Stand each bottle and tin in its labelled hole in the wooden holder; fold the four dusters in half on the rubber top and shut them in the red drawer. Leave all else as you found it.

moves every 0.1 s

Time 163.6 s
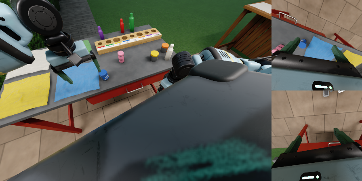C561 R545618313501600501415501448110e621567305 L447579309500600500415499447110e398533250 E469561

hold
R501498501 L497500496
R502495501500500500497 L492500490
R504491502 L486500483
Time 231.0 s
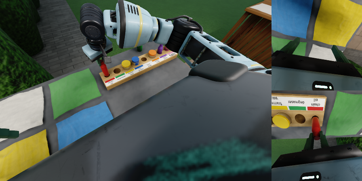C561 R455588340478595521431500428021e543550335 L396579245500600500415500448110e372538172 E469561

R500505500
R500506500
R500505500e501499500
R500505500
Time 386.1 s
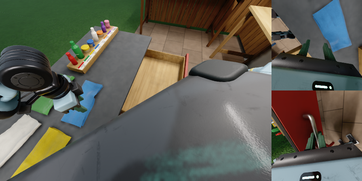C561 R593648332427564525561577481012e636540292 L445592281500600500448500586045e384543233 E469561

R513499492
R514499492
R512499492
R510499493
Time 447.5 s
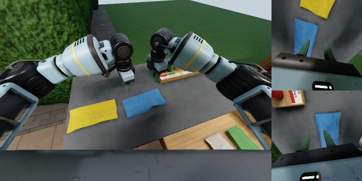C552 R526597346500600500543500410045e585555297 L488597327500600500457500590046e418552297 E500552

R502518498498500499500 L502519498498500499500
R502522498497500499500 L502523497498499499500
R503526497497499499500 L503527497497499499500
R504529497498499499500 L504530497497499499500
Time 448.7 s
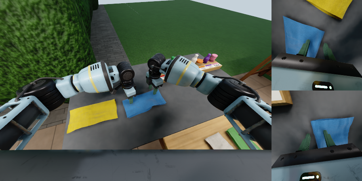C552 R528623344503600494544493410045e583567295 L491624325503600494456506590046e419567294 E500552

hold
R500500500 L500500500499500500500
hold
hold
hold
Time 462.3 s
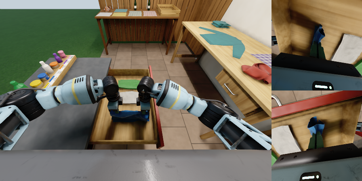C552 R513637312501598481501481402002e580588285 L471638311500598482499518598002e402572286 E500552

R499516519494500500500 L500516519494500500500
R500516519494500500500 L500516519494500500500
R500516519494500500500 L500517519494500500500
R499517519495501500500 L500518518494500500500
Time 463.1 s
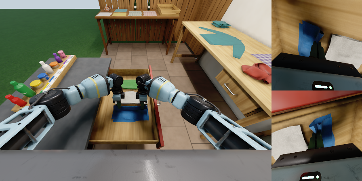C552 R512652327501593463501463407002e560585289 L471653327501593463499537593002e422578291 E500552

R500510509498500500500 L500510508498500500500
R500506506499500500500 L500507506
R500503503
L500501501
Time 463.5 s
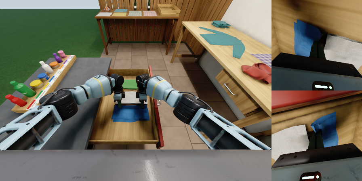C552 R512655330501592461501461408002e553583290 L471656329501592461499539592002e428579291 E500552

hold
L500500500499500500500
hold
hold
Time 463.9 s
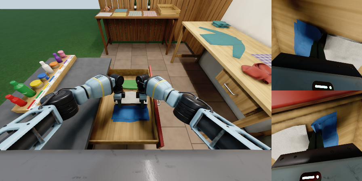C552 R512655330501592461501461408002e553583290 L471656329501592461499539592002e429579291 E500552

R500501499 L500501498
R500501497 L500501495
R500502496 L500502494
R501502496 L499503494
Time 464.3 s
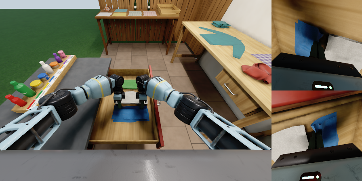C552 R512656329501592461501461408002e555584290 L471656328501592461499539592002e427579291 E500552

R501502497 L499503494
R500502497 L500502495
L500502496
hold
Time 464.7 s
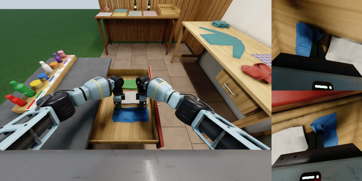C552 R512656328501592461501461408002e556585289 L471657326501592461499539592002e425580290 E500552

hold
hold
R500498503 L500499505
R500495506500500500524 L500496509500500501524
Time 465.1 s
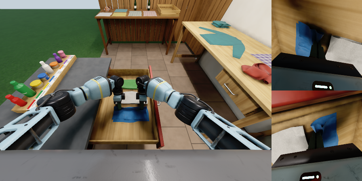C552 R512656329501592461501461408002e555585289 L471656327501592461499539592003e426580290 E500552

R500494506 L500495508
R501494504500500500525 L500494506501500500519
R500489504501500500500 L500489506
R500483506503500500500 L500483506503500500500
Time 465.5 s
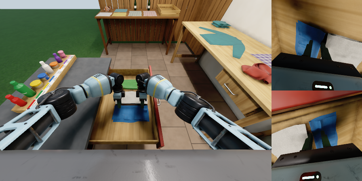C552 R512653330500592462501462408029e555583290 L471653329501592461499539592028e427578291 E500552

R500477507506500500500 L500476507506500500500
R500471506508500500500 L500470506509500500500e477482504
R500470503509500500500 L500470503509500501500
R501473501508500500500 L500472501508500501500
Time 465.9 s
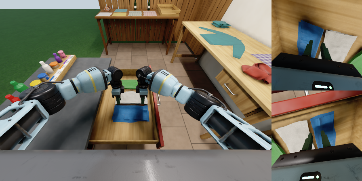C552 R512639333500597474501474403029e565580292 L471640332500597474499526597028e418571293 E500552

R501481499506500500500 L500480499506500500500
R500487499504500500500 L500486499505500500500
R500494499 L500494499
R500498500
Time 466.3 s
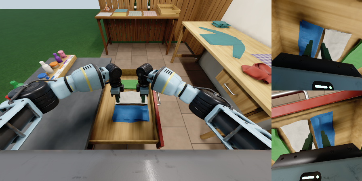C552 R512634332500598479501479402029e570579292 L471635331499598480498520598028e413568292 E500552

R500500500500500500500
hold
hold
R500493501501500500500 L500493500501500500500
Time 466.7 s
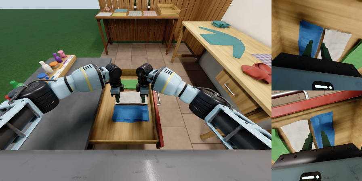C552 R512634332500598479501479402029e570579292 L471635331500598480499520598028e413568292 E500552

R499485502502499500504 L499484501502499500505
R499476502504499500500 L499475502504499500500
R499469502505499500505 L499468502505499500505
R499463503506498501500 L498463502505498500500
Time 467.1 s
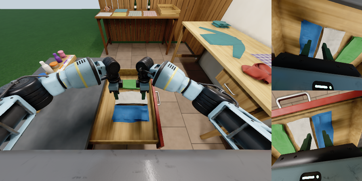C552 R512624333500599485502485401037e572576294 L471625332500599485497515599037e410564292 E500552

R498459504506498501504 L497459503506498500504e488478501
R496459506506498500500e504473509 L495458503506498500500e488477500
R495460507506498500503e502468510 L494459504506498500503e490479499
R495465506505499500500e502469508 L494464504505499500500e492482499
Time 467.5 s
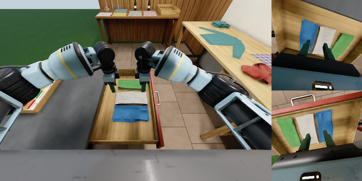C552 R510604336500600495506495400044e574565297 L468604334500600496494504600044e405555293 E500552

R496472505504499500500e501475506 L495471503504499500500
R497479505503499500500 L497478502503499500500
R497486503502499500500 L498485502502499500500
R498492502 L499492501501500500500
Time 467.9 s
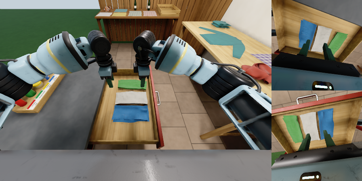C552 R509596338500600499507499400044e574557299 L467596335500600500493500600044e403550292 E500552

R500497501 L499498501500500500503
hold
L500500500
hold
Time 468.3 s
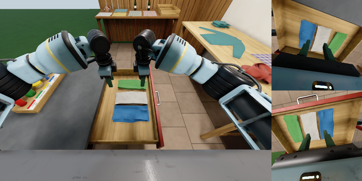C552 R509595338500600500507500400044e574556299 L467595335500600500492501600044e403549292 E500552

L500500500500500500503
hold
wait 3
B500500502
B500500506
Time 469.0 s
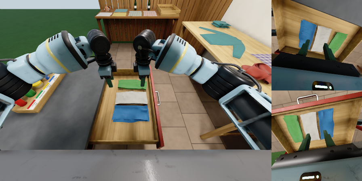C552 R509595338500600500507500400044e574556299 L467595335500600500492501600047e403549292 E500552

B500500513
B499500520
B499500527
B499501533
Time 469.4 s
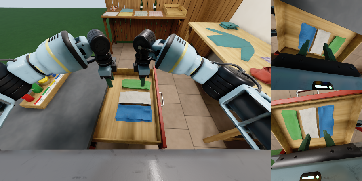C552 R509595338500600500507500400044e574556299 L467595335500600499492501600047e403549292 E500552

B499501540
B498501545
B498500551
B498500557
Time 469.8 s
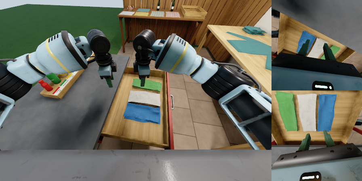C552 R509595338500600499507499400044e574556299 L467595335500600500492500600047e403549292 E500552

B498501561
B498501565
B498501569
B497501573
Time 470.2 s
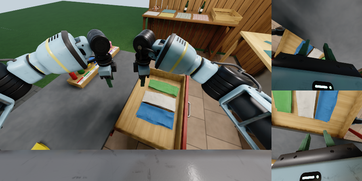C552 R509595338500600499507499400044e571556301 L467595335500600500492500600047e400549289 E500552

B497501576
B497500579
B497500580
B497501581
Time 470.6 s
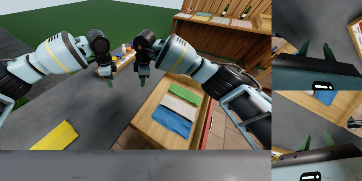C552 R509595338500600499507499400044e574556299 L467595335500600500492500600047e403549292 E500552

B497501582
B497501584
B498501583
B498501581
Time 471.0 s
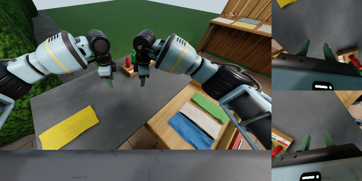C552 R509595338500600499507499400044e570556301 L467595335500600500492500600047e400549289 E500552

L501500500 B497501580
B497501578
B497500575
B497500573
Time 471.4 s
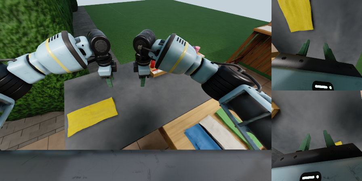C552 R509595338500600499507499400044e574556299 L467595335500600500492500600047e403549292 E500552

B498501570
B498501564
B498501559
B498500555
